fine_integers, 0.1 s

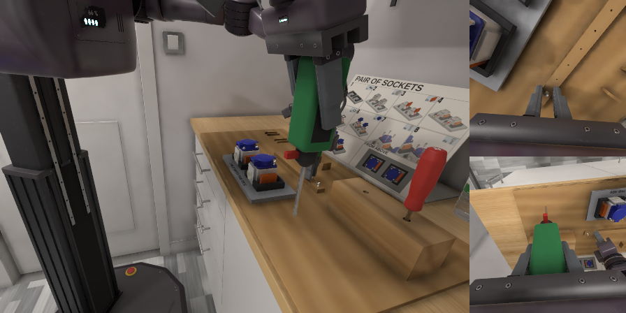R 554 -181 256, 30 17 -94, -49 87 0, 42. L 607 92 41, 0 0 -100, 51 86 0, 17. Base. Camera 512 -476 317, -17 90 -41, 98 21 5
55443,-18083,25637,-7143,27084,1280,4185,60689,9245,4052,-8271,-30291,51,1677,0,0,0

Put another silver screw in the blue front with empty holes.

55434,-18112,25739,-7138,27077,1285,3194,60671,9159,4070,-8268,-30298,62,0,-7,1,1
